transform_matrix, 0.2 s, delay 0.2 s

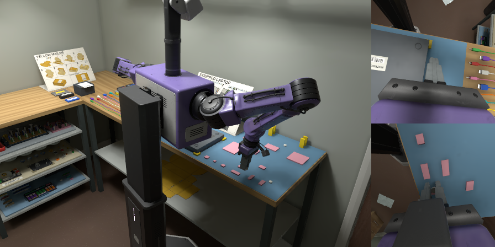R 307 -202 52, -2 12 -99, 98 18 0, 14. L 250 422 81, -56 -9 -83, -17 99 1, 0. Base. Camera -588 -958 840, 53 72 -45, 81 -59 1
right matrix: -0.179 0.984 -0.024 0.307 0.976 0.180 0.125 -0.202 0.127 -0.002 -0.992 0.052; gripper: 0.014
left matrix: -0.813 -0.168 -0.557 0.250 -0.142 0.986 -0.090 0.422 0.564 0.006 -0.825 0.081; gripper: 0.000
base: 0.000 0.000 0.000

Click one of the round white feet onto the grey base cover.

right matrix: -0.181 0.983 -0.027 0.286 0.975 0.183 0.124 -0.087 0.127 -0.004 -0.992 0.073; gripper: 0.008
left matrix: -0.813 -0.168 -0.557 0.250 -0.142 0.986 -0.091 0.423 0.565 0.006 -0.825 0.080
